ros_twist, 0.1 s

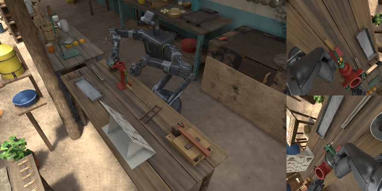R 456 -74 232, 23 94 -24, 46 -32 -83, 0, tips 21 44 80, 19 40 121, 6 44 75, -10 40 66, -22 39 60. L 439 115 210, 18 -94 -30, -21 -33 92, 0, tips 21 -44 81, 18 -45 123, 6 -44 75, -10 -40 67, -22 -39 60. Base. Camera 1101 1326 1171, -40 -62 -67, -81 58 -5

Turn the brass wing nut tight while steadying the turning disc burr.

right_twist: {linear: {x: 0.003, y: -0.020, z: 0.000}, angular: {x: 0.00, y: 0.00, z: 0.00}}
right_gripper: {position: 0.000}
right_thumb: {thumb_x: 0.000, thumb_y: 0.000, thumb_z: 0.000}
right_index: {index_x: -0.005, index_y: 0.017, index_z: 0.006}
right_middle: {middle_x: 0.000, middle_y: 0.000, middle_z: 0.000}
right_ring: {ring_x: 0.000, ring_y: 0.000, ring_z: 0.000}
right_little: {little_x: 0.000, little_y: 0.000, little_z: 0.000}
left_twist: {linear: {x: 0.011, y: 0.029, z: 0.025}, angular: {x: 0.00, y: 0.00, z: 0.00}}
left_gripper: {position: 0.000}
left_thumb: {thumb_x: 0.000, thumb_y: 0.000, thumb_z: 0.000}
left_index: {index_x: 0.000, index_y: 0.000, index_z: 0.000}
left_middle: {middle_x: 0.000, middle_y: 0.000, middle_z: 0.000}
left_ring: {ring_x: 0.000, ring_y: 0.000, ring_z: 0.000}
left_little: {little_x: 0.000, little_y: 0.000, little_z: 0.000}
cmd_vel: {linear: {x: 0.000, y: 0.000}, angular: {z: 0.00}}
